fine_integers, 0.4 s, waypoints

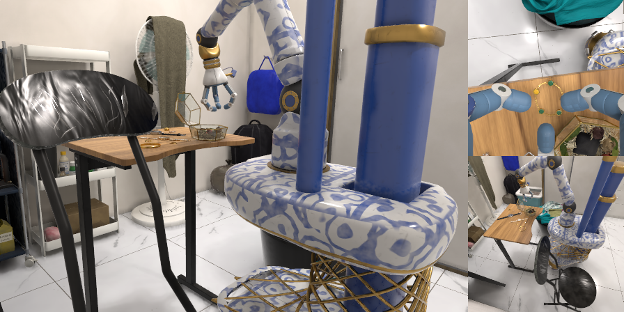R 484 -137 775, -8 -19 -98, -80 60 -5, 32, tips 0 -24 133, 21 12 133, -21 12 132. Base. Camera -406 757 875, 66 -72 -21, -74 -68 2
48379,-13732,77516,13315,-26654,2019,3231,0,-2436,13257,2102,1214,13278,-2069,1185,13230,0,0,0

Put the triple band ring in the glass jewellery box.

56208,-13031,75056,13669,-27416,1144,3159,0,-2390,13321,2122,1235,13291,-2034,1156,13300,-38,7,-2
